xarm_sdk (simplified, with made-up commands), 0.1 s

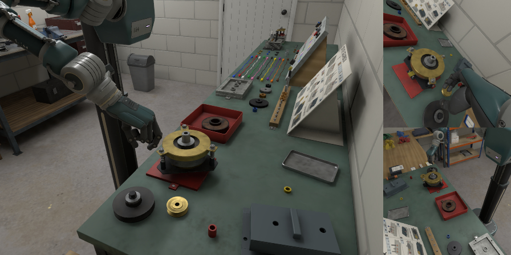R 358 -398 161, -1 0 -100, 92 39 -1, 24, tips 15 27 124, 23 67 126, 6 66 125, -10 40 66, -21 39 60. Base. Camera 713 -849 534, -37 78 -51, 91 42 -2
arm.set_servo_cartesian([358.2, -397.6, 161.0, -179.6, -0.2, 113.1])
arm.set_gripper_position(216)
arm.move_thumb(14.9, 27.0, 124.2)
arm.move_index(23.3, 66.6, 125.6)
arm.move_middle(6.0, 66.1, 125.1)
arm.move_ring(-9.9, 40.0, 65.8)
arm.move_little(-21.2, 38.8, 59.9)
base.move(0.0, 0.0, 0.0)

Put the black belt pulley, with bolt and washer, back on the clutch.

arm.set_servo_cartesian([355.6, -417.3, 154.6, -179.7, -0.2, 123.0])
arm.set_gripper_position(215)
arm.move_thumb(15.5, 27.2, 124.2)
arm.move_index(23.3, 66.5, 125.6)
arm.move_middle(6.3, 66.6, 125.2)
arm.move_ring(-10.0, 40.0, 65.8)
arm.move_little(-20.9, 38.7, 60.0)
base.move(0.1, 0.1, 0.0)
